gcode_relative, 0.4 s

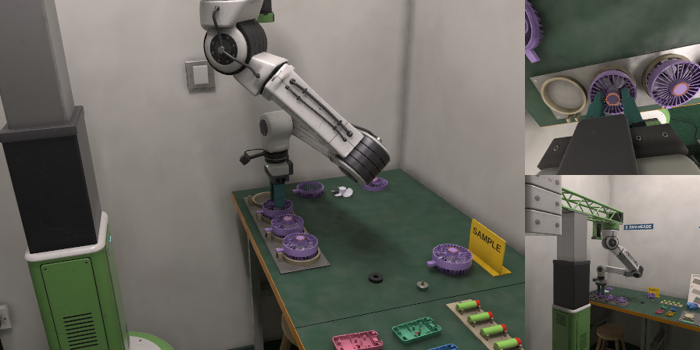R 455 166 63, 0 0 -100, -1 -100 0, 34. Base. Camera 128 -1095 672, 20 90 -38, 97 -24 -4

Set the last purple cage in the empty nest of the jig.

G91 G1 X1.7 Y1.0 Z12.7
